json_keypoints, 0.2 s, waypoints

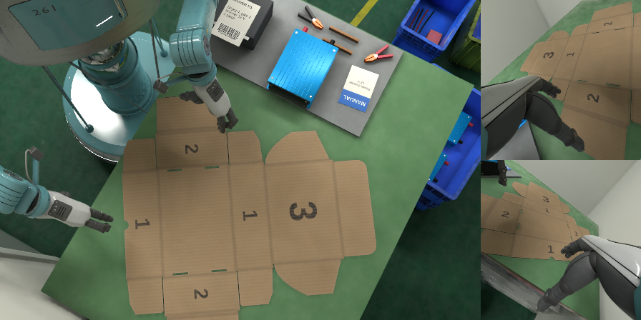R 459 -152 98, -14 8 -99, 80 60 -6, 96, tips 15 -12 123, 21 106 124, 4 106 125. L 358 173 91, -14 -27 -95, -83 -50 26, 96, tips 15 12 123, 21 -106 124, 4 -106 125. Base. Camera 754 96 1408, -19 8 -98, 40 92 0
{"right": {"points": [475.9, -162.1, 216.2, 413.3, -187.2, 101.3, 505.6, -117.3, 94.2], "thumb": [15.0, -12.0, 123.1], "index": [21.2, 105.6, 124.3], "middle": [4.1, 106.3, 125.3]}, "left": {"points": [375.0, 205.0, 205.9, 310.4, 144.3, 106.3, 406.5, 201.9, 76.4], "thumb": [15.2, 12.0, 123.1], "index": [21.2, -105.7, 124.2], "middle": [4.1, -106.2, 125.3]}, "base": [0.0, 0.0, 0.000]}

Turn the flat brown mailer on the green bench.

{"right": {"points": [484.8, -155.7, 189.1, 423.8, -186.5, 74.7, 505.0, -103.9, 68.0]}, "left": {"points": [371.8, 215.8, 181.8, 310.2, 145.6, 86.8, 399.8, 210.3, 51.6]}, "base": [-0.1, 0.0, 0.000]}
